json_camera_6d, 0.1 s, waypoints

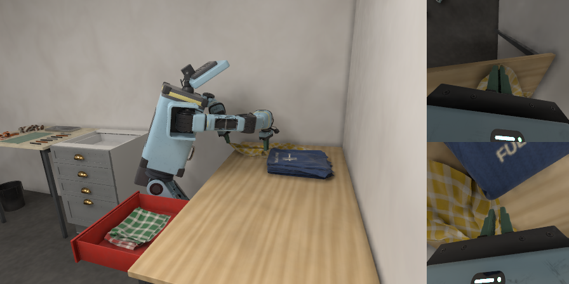R 349 43 1749, 6 95 29, -61 27 -75, 12. L 106 -5 1907, 29 83 48, 49 -56 67, 2. Base. Camera 1448, -5 -96 -29
{"right": {"position": [0.349, 0.043, 1.749], "rotation": [0.793, 0.131, -0.595, -0.606, 0.267, -0.749], "gripper": 0.012}, "left": {"position": [0.106, -0.005, 1.907], "rotation": [-0.822, -0.041, 0.568, 0.489, -0.562, 0.667], "gripper": 0.002}, "base": [0.000, 0.000, 0.000]}

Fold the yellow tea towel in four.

{"right": {"position": [0.350, 0.060, 1.754], "rotation": [0.793, 0.130, -0.595, -0.606, 0.269, -0.749], "gripper": 0.012}, "left": {"position": [0.106, -0.005, 1.906], "rotation": [-0.822, -0.041, 0.568, 0.489, -0.563, 0.667], "gripper": 0.000}, "base": [0.000, 0.000, 0.001]}
